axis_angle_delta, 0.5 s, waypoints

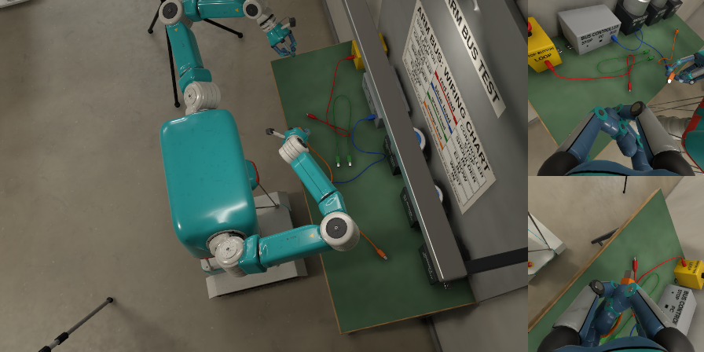R 325 117 96, 13 61 -78, 98 3 18, 7, tips 0 9 111, -17 0 74, 0 29 127, 13 0 96. L 387 364 185, 43 -60 -68, 2 -74 67, 22, tips 0 -6 112, -17 0 76, 0 -41 123, 12 0 97. Base. Camera 248 -586 1577, -4 37 -93, 97 -21 -12

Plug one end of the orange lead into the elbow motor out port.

right position: -0.3 -6.8 4.6; rotation: 0.21 0.63 -0.75 13.9; gripper: 0.1; thumb: 0.0 1.3 -1.6; index: 0.0 0.0 0.6; middle: 0.0 -1.0 -0.2; ring: 0.2 0.0 0.1
left position: 0.0 0.0 0.0; gripper: 0.6; thumb: 0.0 -1.2 -1.4; index: 0.0 0.0 0.4; middle: 0.0 -0.1 0.0; ring: 0.2 0.0 0.0
base: 0.0 0.0 0.0
